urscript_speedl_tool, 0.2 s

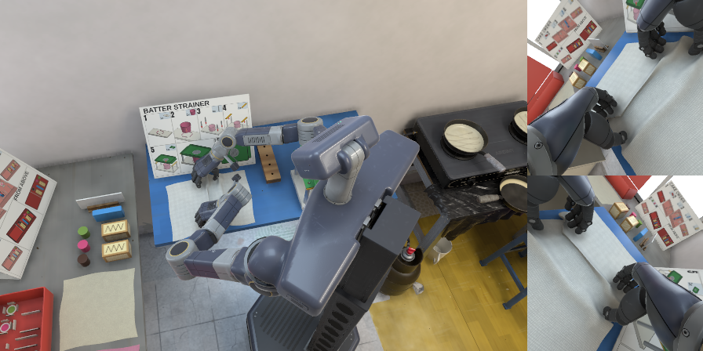R -195 1426 944, -1 100 6, -89 2 -47, 49, tips 15 17 124, 20 87 125, 4 77 125, -13 76 122, -27 77 109. L -166 1426 767, 1 100 -5, 99 -1 -14, 50, tips 15 -18 125, 21 -88 125, 4 -76 126, -13 -76 122, -28 -76 109. Base. Camera 1442, 2 83 56, 100 -2 0

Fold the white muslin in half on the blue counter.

speedl(in_tool([0.002, -0.015, 0.001, 0.00, 0.00, 0.00]), a=5) # right
rq_move(192) # right
set_thumb([0.005, 0.073, -0.013]) # right
set_index([-0.002, -0.042, -0.006]) # right
set_middle([0.000, -0.026, -0.005]) # right
set_ring([0.000, -0.007, 0.000]) # right
set_little([-0.001, -0.005, 0.000]) # right
speedl(in_tool([0.008, 0.014, -0.004, 0.00, 0.00, 0.00]), a=5) # left
rq_move(133) # left
set_thumb([0.000, -0.012, 0.000]) # left
set_index([0.000, 0.000, 0.000]) # left
set_middle([0.000, 0.003, -0.002]) # left
set_ring([0.000, 0.004, -0.002]) # left
set_little([0.000, -0.008, 0.000]) # left
set_base([0.000, 0.000, 0.00])
